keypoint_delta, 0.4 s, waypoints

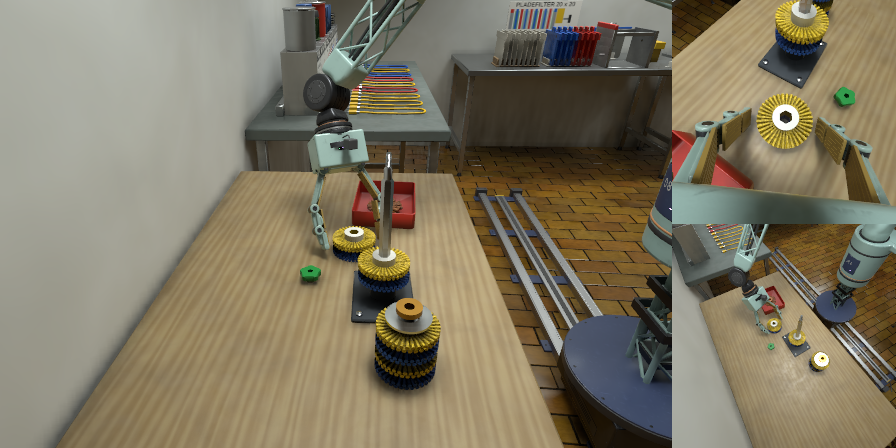R 32 527 881, 17 85 -50, -95 0 -32, 125. Camera 561, -1 49 87, 100 2 0

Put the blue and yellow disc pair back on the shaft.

R500502500500499500500501500
